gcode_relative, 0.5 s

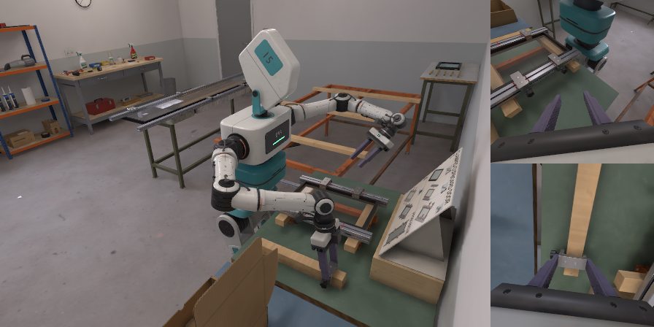R 527 -311 59, 17 0 -99, -1 100 0, 67. L 413 291 170, -51 -46 -73, -78 60 17, 56. Base. Camera 772 -1075 880, -53 71 -47, 81 58 -5

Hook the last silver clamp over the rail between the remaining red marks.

T1 G91 G1 X0.0 Y-0.1 Z17.0 A0.0 B0.0 C0.0 S54.7
